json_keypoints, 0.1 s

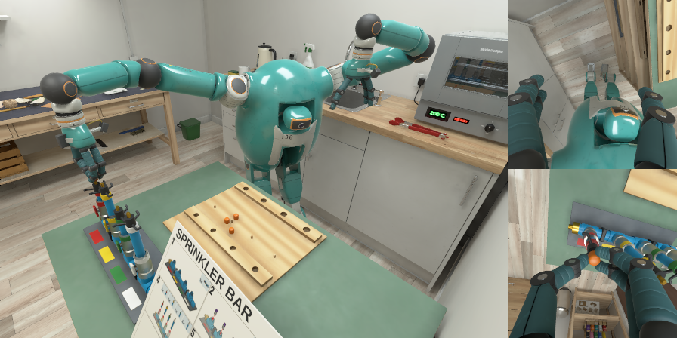R 315 -736 212, 8 4 -100, 77 63 8, 7, tips 0 -13 145, 12 12 146, -12 11 146. L 325 97 330, 0 0 -100, 0 -100 0, 126, tips 0 75 145, 12 -74 147, -12 -74 147. Base. Camera 1057 -547 635, -79 31 -53, 36 93 2
{"right": {"points": [306.2, -739.8, 331.8, 304.8, -744.1, 211.1, 325.7, -727.1, 213.3], "thumb": [0.0, -12.7, 144.6], "index": [11.5, 11.8, 145.7], "middle": [-11.5, 11.0, 145.8]}, "left": {"points": [325.1, 97.6, 450.2, 324.9, 24.3, 330.4, 324.8, 170.4, 330.0], "thumb": [0.0, 75.1, 145.4], "index": [11.5, -74.0, 146.6], "middle": [-11.5, -74.0, 146.6]}, "base": [0.0, 0.0, 0.000]}

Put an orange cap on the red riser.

{"right": {"points": [307.1, -739.3, 327.8, 308.4, -741.4, 207.4, 323.9, -728.8, 209.0], "thumb": [0.0, -6.6, 142.3], "index": [11.5, 6.3, 143.9], "middle": [-11.5, 6.8, 144.8]}, "left": {"points": [325.2, 97.6, 450.2, 325.0, 24.3, 330.4, 324.9, 170.4, 330.0]}, "base": [0.1, 0.0, 0.000]}
